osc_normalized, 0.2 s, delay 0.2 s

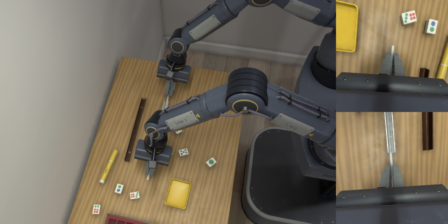R 614 -15 816, 13 34 -93, 99 0 14, 6. L 616 297 816, 13 34 -93, 99 0 13, 6. Camera 422 676 2019, 13 -45 -89, -98 -20 -4

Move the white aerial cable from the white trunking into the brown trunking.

[0.010, 0.001, 0.088, 0.000, 0.000, 0.000, 1.00, 0.012, 0.002, 0.084, 0.000, 0.000, 0.000, 1.00]
